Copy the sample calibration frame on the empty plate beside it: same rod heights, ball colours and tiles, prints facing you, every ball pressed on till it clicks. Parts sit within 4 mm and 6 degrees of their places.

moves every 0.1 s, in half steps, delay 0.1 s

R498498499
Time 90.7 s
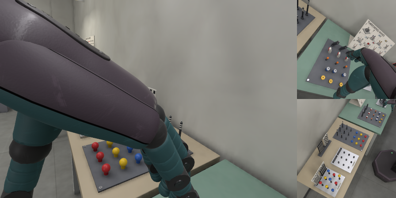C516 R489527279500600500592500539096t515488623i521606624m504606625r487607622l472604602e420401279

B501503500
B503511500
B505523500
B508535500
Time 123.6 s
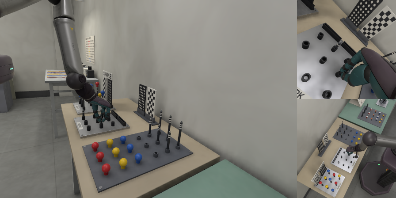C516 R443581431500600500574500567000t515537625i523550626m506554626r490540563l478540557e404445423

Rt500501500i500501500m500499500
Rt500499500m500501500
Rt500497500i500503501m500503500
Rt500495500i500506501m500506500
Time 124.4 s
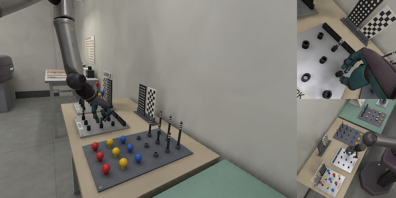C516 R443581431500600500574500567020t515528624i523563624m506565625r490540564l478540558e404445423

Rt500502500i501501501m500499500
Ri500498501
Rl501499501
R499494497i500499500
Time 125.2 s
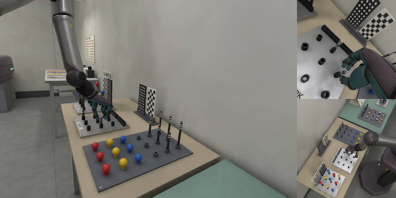C516 R444576431500600500574500567028t515525624i524568626m506568625r490540566l479539560e403440421

R561448442500514500500
R579468424500528500500i500502500
R589486416500540500500
R592498414500544500500
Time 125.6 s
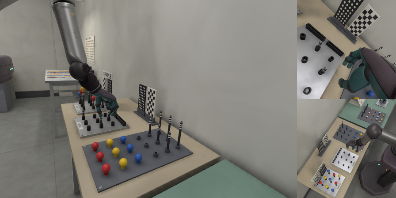C516 R456569420500600500582500557037t515521624i524573625m506573625r490540566l479539560e410434413

R591510413500544500500e552520481
R588520414500544500500
R578530426500544500500
R560538443500542500500
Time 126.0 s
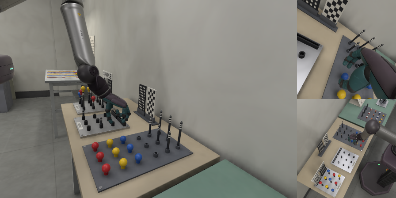C516 R471572406500600501594500533037t515520624i524573625m506573625r490540566l479539560e420438410

R537536464498528499500
R517530480
R505518492
hold
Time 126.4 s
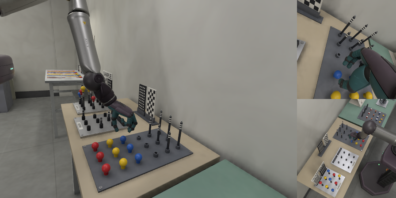C516 R476577401500600500598500522037t515520624i524573625m506573625r490540566l479539560e423444411

hold
hold
R499520497
R499542497t500501500
R499552497t501507499i500496499m500497499r500500499l500500499
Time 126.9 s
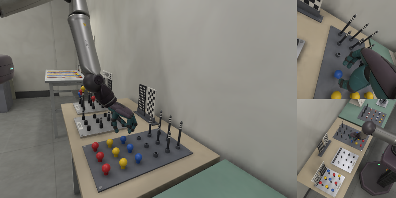C516 R476579401500600500598500522037t515520624i524573625m506573625r490540566l479539560e423448412

R501544498t500501500i500499500m500499500r500500501l500501500
R499526497t501509498i500495499m500495499r500500499l500500499
Rt500498501i500501501m500501501r500500501l500500501
Rt500507499i500497499m500497499r500500499l500500499
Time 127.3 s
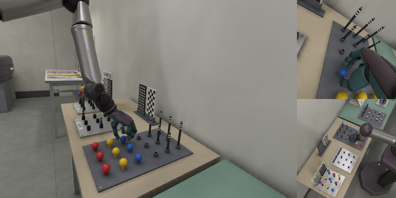C516 R476587401500600500598500522028t516526623i524570625m506570625r490540566l479539559e425454414

Rt499500501i500497500m500497500r500500501l500500501
Rt499503500i500495500m500495500
Rt500501501i500497501
Rt500503501i500497501m500496501
